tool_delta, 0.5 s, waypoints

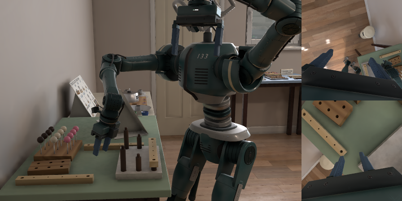R -201 451 1218, -28 95 16, 51 1 86, 46. L 121 59 918, -11 98 -18, -88 -1 47, 110. Base. Camera 567, 0 21 98, 100 2 0

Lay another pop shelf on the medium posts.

R550411586521502439500 L500500500 B500500500
